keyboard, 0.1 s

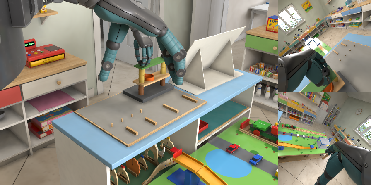R 2 198 470, 0 100 0, 100 0 7, 96, tips 15 -12 123, 21 106 124, 4 106 125, -13 107 122. L 14 488 1304, -2 100 1, -53 -2 85, 34, tips 15 -22 124, 24 -71 125, 6 -71 125, -10 -40 66. Base. Camera 682, 0 44 90, 100 -1 0

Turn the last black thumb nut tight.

L> q8 x1
